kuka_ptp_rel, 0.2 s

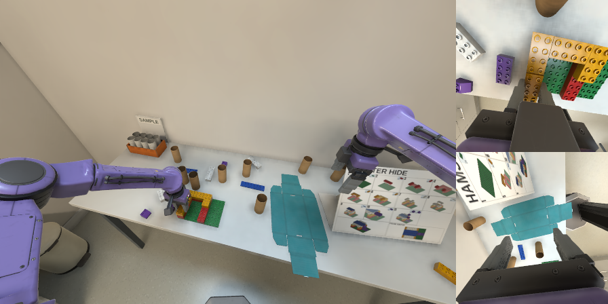R joints 116 78 78 110 -35 -127 2, 443 -377 307, 0 0 -100, -97 26 0, 83. L joints 108 33 41 98 -61 -59 54, 497 194 49, 0 0 -100, -26 -97 0, 30. Torso joints 795. Base. Camera 133 -3 717, 74 -2 -68, -3 -100 0

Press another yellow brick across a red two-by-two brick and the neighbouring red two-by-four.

R: PTP_REL {A1 -0.11, A2 -0.27, A3 -0.03, A4 -0.29, A5 -0.07, A6 0.11, A7 -0.11}
L: PTP_REL {A1 -1.13, A2 -0.52, A3 -0.14, A4 -0.95, A5 -0.43, A6 0.82, A7 -0.37}
L: GRIP(20.4)
